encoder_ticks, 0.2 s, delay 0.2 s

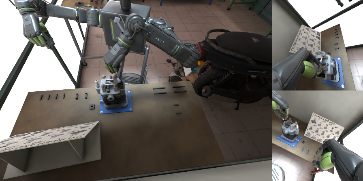R joints 118 72 -78 108 110 -84 27, 405 -269 1093, -9 23 -97, 94 35 0, 11, tips 15 28 124, 15 66 126, 7 43 74, -10 40 66, -21 39 59. L joints 97 35 -61 108 85 -90 33, 445 64 1052, 0 1 -100, -76 64 1, 2, tips 15 -35 125, 16 -59 126, 7 -45 62, -10 -42 57, -22 -41 51. Torso joints 301. Base. Camera 822 246 1498, -54 -10 -83, -24 97 3
3386,2872,1159,3280,3295,1095,2356,11,15,28,124,15,66,126,7,43,74,-10,40,66,-21,39,59,3148,2445,1359,3276,3016,1030,2424,2,15,-35,125,16,-59,126,7,-45,62,-10,-42,57,-22,-41,51,301,0,0,2048

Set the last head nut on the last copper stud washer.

3386,2871,1159,3280,3295,1095,2356,12,15,28,124,15,65,126,6,43,74,-10,40,66,-21,40,59,3135,2451,1355,3280,3006,1039,2418,0,16,-49,120,18,-45,121,7,-45,62,-10,-42,57,-21,-41,51,301,0,0,2048
